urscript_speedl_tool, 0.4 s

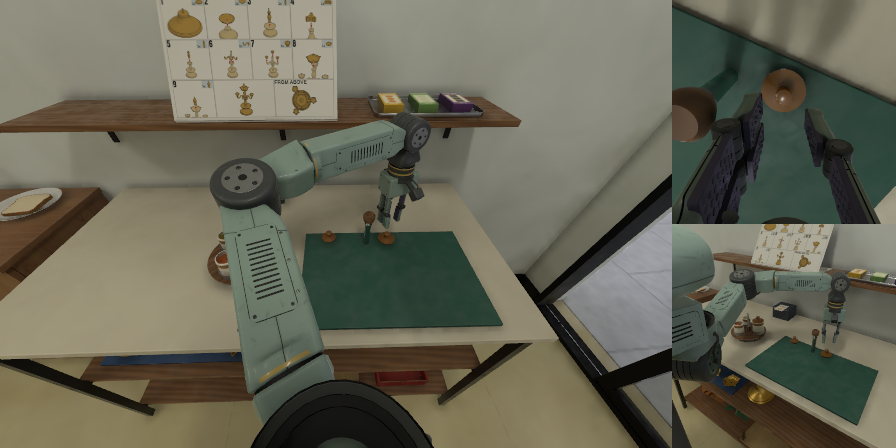R 157 447 514, 0 100 0, 91 0 41, 33. Base. Camera 553, 0 68 74, 100 0 0

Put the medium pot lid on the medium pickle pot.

speedl(in_tool([-0.001, 0.000, 0.071, 0.01, -0.02, 0.12]), a=5)
rq_move(184)
set_base([0.000, 0.000, 0.000])
